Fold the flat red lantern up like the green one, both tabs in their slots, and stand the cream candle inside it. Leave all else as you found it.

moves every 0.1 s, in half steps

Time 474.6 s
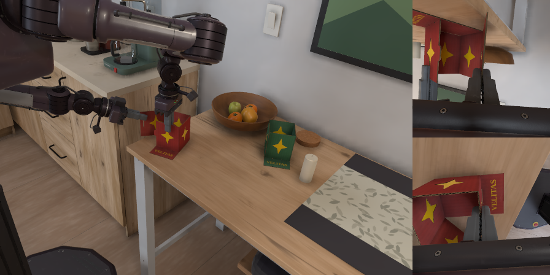C533 R481654494500600500462500408001e503555431 L459653515590534526472501596002e323614480

hold
hold
L500496492500498498500
L502494481500496500500
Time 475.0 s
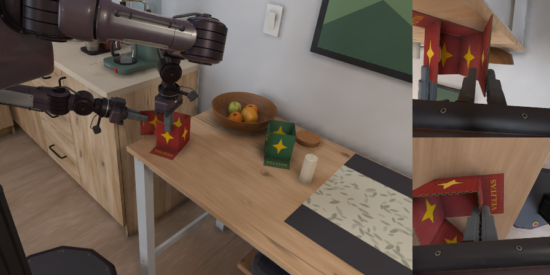C533 R481654494500600500462500408001e504555431 L459654515590534526472501596014e323614479

L508494468500494502512
L516494458500494502500
L521496453499494504523
L525498454499496504500
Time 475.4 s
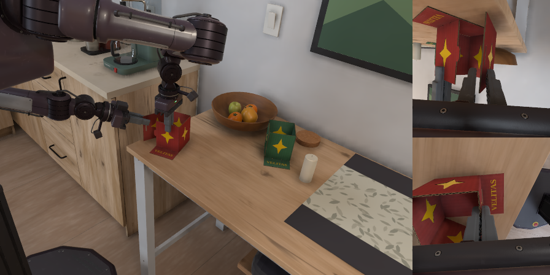C533 R481654494500600500462500408001e504555431 L462653507589536530468500595014e327615473

L528500459499496504524
L528500468499496504500
L524498479499496504500
L518498486
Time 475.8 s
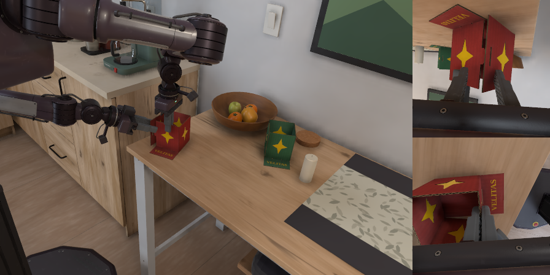C533 R481654494500600500462500408001e504555431 L468653499586539532465500594038e334615468

L511498492498498500500
L509498494498498502500
L509498494
L507498496
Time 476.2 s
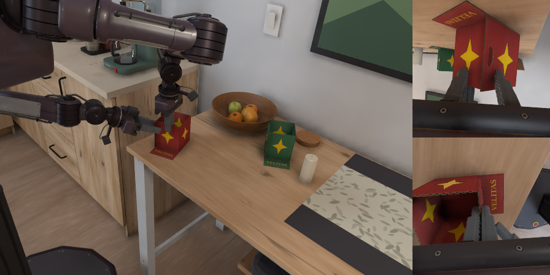C533 R481654494500600500462500408001e504555431 L471653497585541534463500593038e337615466

L505498495
hold
L500498498500502498500
L490498502
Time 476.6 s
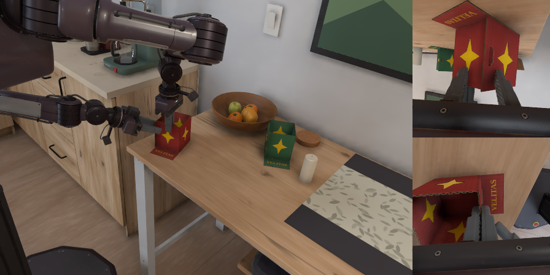C533 R481654494500600500461500408001e504555431 L472653497585541534463500593038e338615466

L486498503502504498500
hold
L494498501
hold
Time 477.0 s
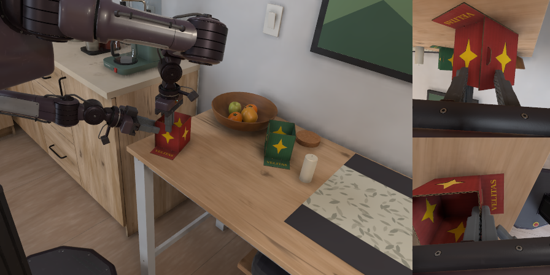C533 R481654494500600500461500408001e504555431 L470653498586540533464500593038e335615467

hold
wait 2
L496498503
hold
hold
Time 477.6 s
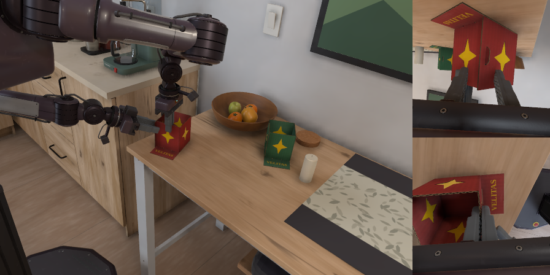C533 R481654494500600500462500408001e504555431 L470653498586540533464500593038e335615467

hold
R498498500
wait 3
R496498499500500500515
hold
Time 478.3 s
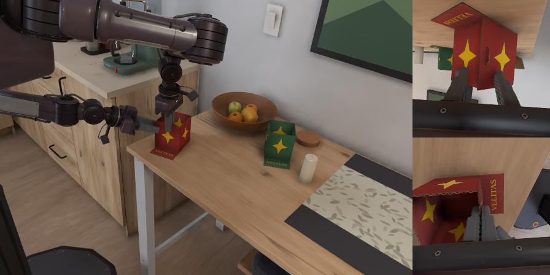C533 R481653494500600500462500408001e504555431 L470653498586540533464500593038e335615467

hold
hold
hold
R498482498 L485492495
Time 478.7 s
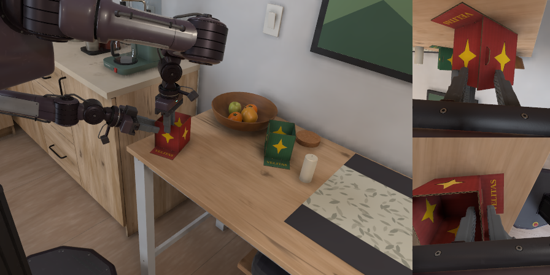C533 R481653494500600500462500408016e504555431 L470653498586540533464500593038e335615467

R496460499 L467484490500500500522
R507438496e508466488 L448478494
R527424490502498498506e510446480 L432476506500500498540
R554442483501494494500e510448467 L432478516500500498540
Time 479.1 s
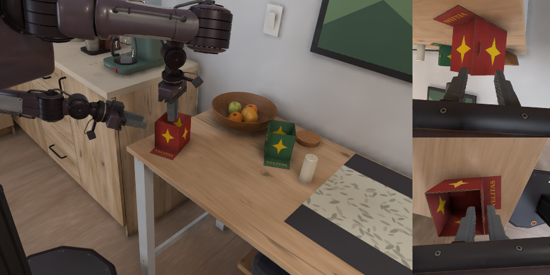C533 R486639493502600501463501407016e505548428 L458648498586540533464500593046e324613467

R583476477502488491515e506472460 L445484520500500500540
R601498473502484491500e504488452 L462490516500500500535
R605500472502482489518e502492459 L474492512
R603498473503480487500 L483494508
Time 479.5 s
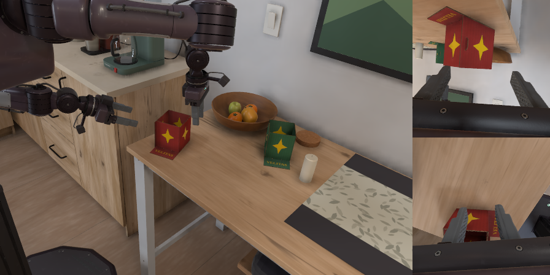C533 R508638487509600503475505403040e506543418 L450646501586540532464500593088e315611468

R601498473503478485508 L490498502
R601496473503476483500
R601494473503476483508
R600496471502476481500 L498498500
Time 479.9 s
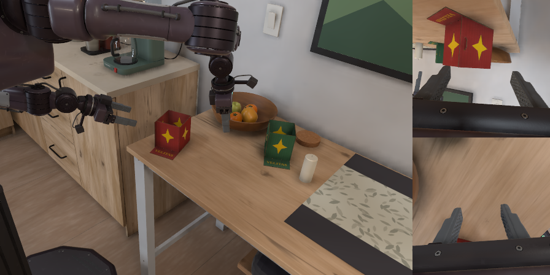C533 R531638482519598508494509401056e506543409 L450646501586540532464500593088e314611469

R600498471500474482509
R601498473498474482500e500494488
R601496475498476482503
R601494473498476482500
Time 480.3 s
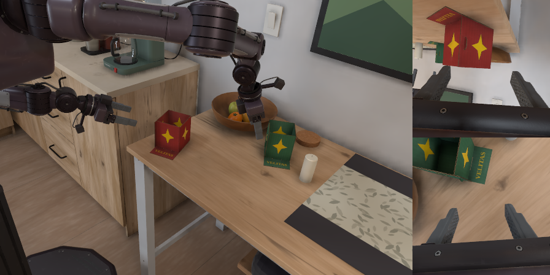C533 R555638476530595512515508401068e505542406 L450646502586540533464500593088e314611469

R600496471498478482500
R600496471499480484500
R599496473497480486500
R599496473498482488500
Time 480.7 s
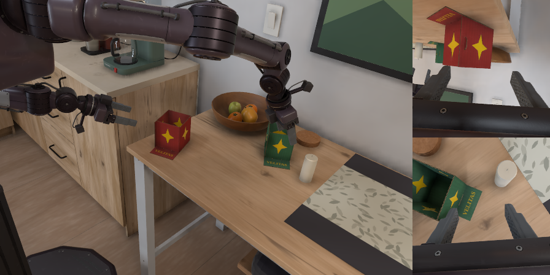C533 R578638470538591515531503405068e506543407 L450646501586540533464500593088e314611469

R597498474498484488500
R581508477496490493500
R560518483497494496500
R535524491
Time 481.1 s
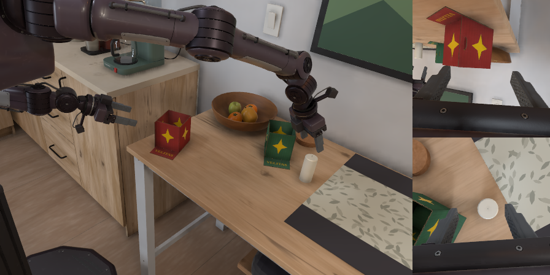C533 R595641465541590516538500407068e506548418 L450646502586540533464500593088e314611469

R515526495
R502516498
R496504499
hold
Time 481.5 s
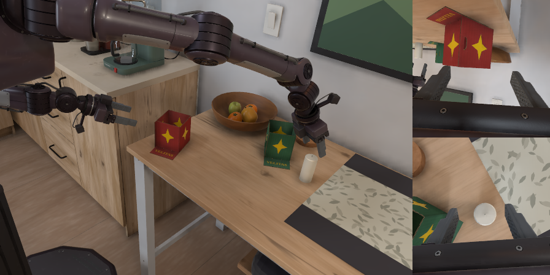C533 R597644465541590517537500407068e505551422 L450646502586540533464500593088e314611469

hold
hold
hold
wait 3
R497508495
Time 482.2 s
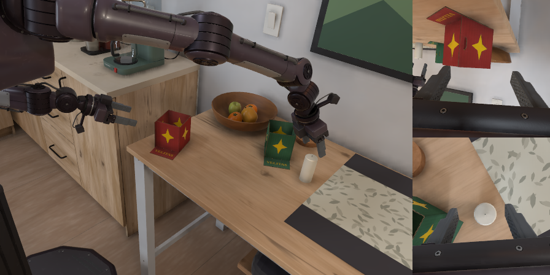C533 R597644465541590517537500407068e505551422 L450646502586540533464500593088e314611469

R498524492500500500494
R499540494
R500546498500500500491
R496542499
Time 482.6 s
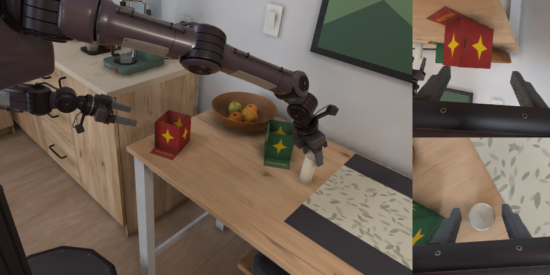C533 R598654464540590516537500407059e503559429 L450646502586540533464500593088e314611469

R494532499e483540534
R496518499
R496508499
hold
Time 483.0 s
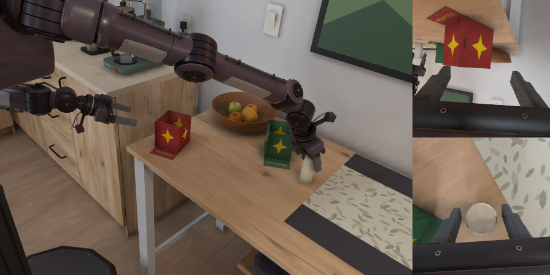C533 R598659464540590516537500407059e500566435 L450646502586540533464500593088e314611469

hold
R493496497
R493496497500500500460
R493496497500500500460
R493496497500500498460
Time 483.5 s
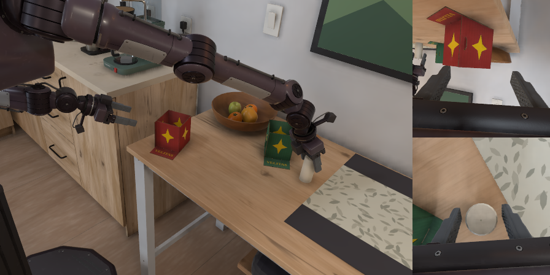C533 R598659464540590516537500407059e499567435 L450646502586540533464500593088e314611469

hold
R493496497500500500460
R492496500502500500490
R492496500500500500490
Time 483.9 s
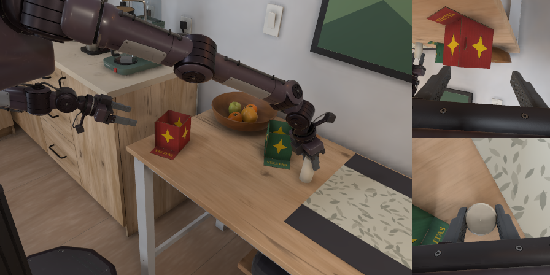C533 R598659464541590517537500407039e500566434 L450646502586540533464500593088e314611469

R494496499500500500490
hold
hold
R493496497
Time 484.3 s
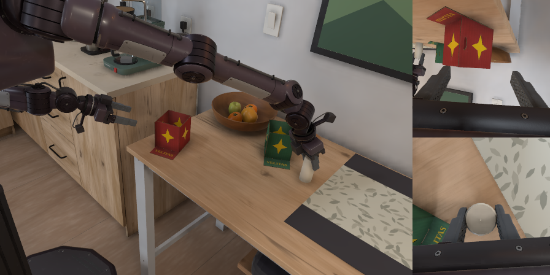C533 R598659464541590516537500407039e499567435 L450646502586540533464500593088e314611469

hold
hold
hold
hold
R491494496
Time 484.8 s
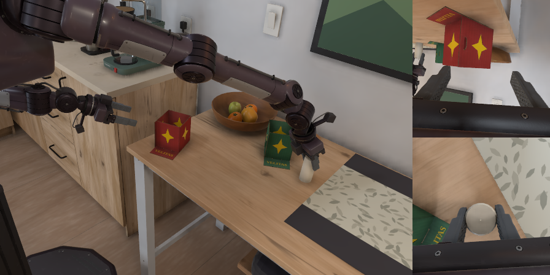C533 R598659464541590517537500407039e499567435 L450646502586540533464500593088e314611469

hold
hold
hold
hold
R480476502
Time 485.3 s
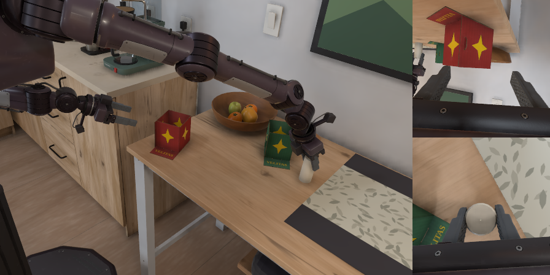C533 R597659464541590517537500407039e500565433 L450646502586540533464500593088e314611469

R469454508
R458428513
R444416518
R439410523
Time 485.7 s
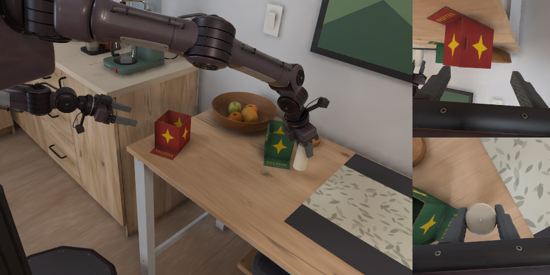C533 R589646466541590517537500407039e506550414 L450646501586540533464500593088e314611469

R436412526
R430424527
R421440531
R411458535
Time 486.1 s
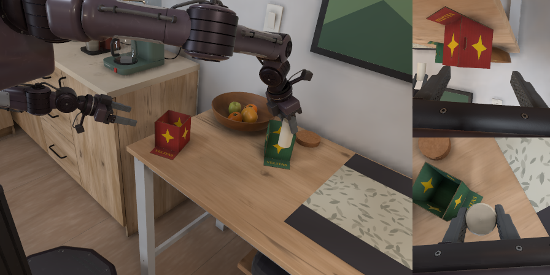C533 R574629472541590517538500407039e505542402 L450646502586540533464500593088e314611469

R405476536
R402488539
R400496539
R400500539
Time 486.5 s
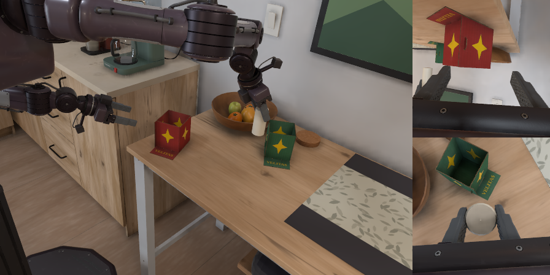C533 R555626479541590517537500407039e504542400 L450646502586540533464500593088e314611469

R399502537e507494525
R399500537
R400498539
R399500537e507494552
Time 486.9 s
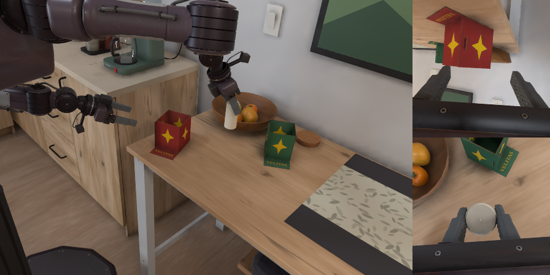C533 R531627489541590517537500407039e506541407 L450646502586540533464500593088e314611469

R401500537
R402500539
R399502537
R400500539e496492587
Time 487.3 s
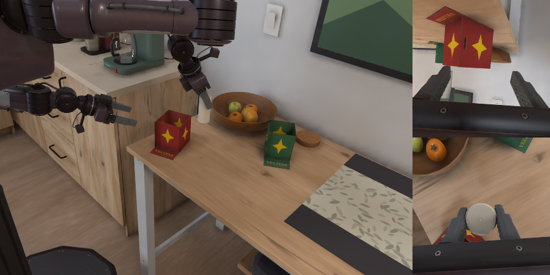C533 R512627496541590517537500407039e506541421 L450646502586540533464500593088e314611469

R401500537e487474597
R415498532e481464588
R433498524e477460576
R450498516e478464560
